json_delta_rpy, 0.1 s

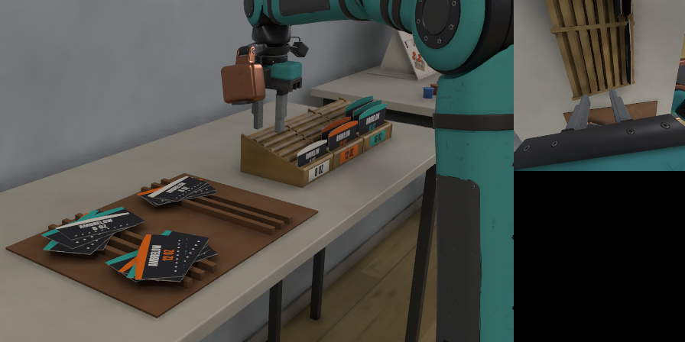R 583 -404 103, -1 -1 -100, -100 -1 1, 36. Camera 16 602 430, 48 -81 -34, -86 -51 2

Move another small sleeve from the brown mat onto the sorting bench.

{"arm": {"position": {"x": 9.4, "y": 27.4, "z": -5.0}, "rotation": {"roll": 0.1, "pitch": 0.2, "yaw": 0.6}, "grip": 0.43}}
